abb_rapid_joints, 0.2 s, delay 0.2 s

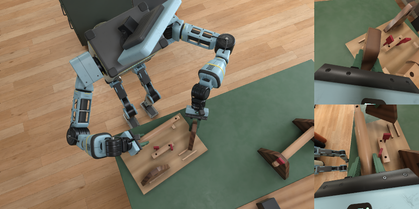R joints 78 42 -25 105 -83 96 -39, 501 -192 146, 2 68 -73, 100 -2 0, 35. L joints 120 37 -91 105 -110 49 30, 597 52 123, 49 -50 -71, -71 -70 0, 23. Torso joints 379. Base. Camera 837 -287 1331, -35 20 -91, 56 83 -4
T_ROB_R: MoveAbsJ [78.0,41.7,-25.1,105.0,-83.1,96.2,-38.8], vmax, fine, tool0;
T_ROB_R: g_MoveTo 35.3;
T_ROB_L: MoveAbsJ [120.0,37.4,-91.1,105.5,-110.1,49.0,30.4], vmax, fine, tool0;
T_ROB_L: g_MoveTo 22.8;
Set_torso [379.3];
Set_base [0.0,0.0,0.0];

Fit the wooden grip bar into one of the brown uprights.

T_ROB_R: MoveAbsJ [78.5,42.4,-24.2,106.3,-83.1,95.6,-36.1], vmax, fine, tool0;
T_ROB_R: g_MoveTo 0.0;
T_ROB_L: MoveAbsJ [120.8,40.1,-91.2,117.5,-125.7,61.8,58.2], vmax, fine, tool0;
T_ROB_L: g_MoveTo 0.0;
Set_torso [377.4];
Set_base [-0.1,-0.1,0.0];
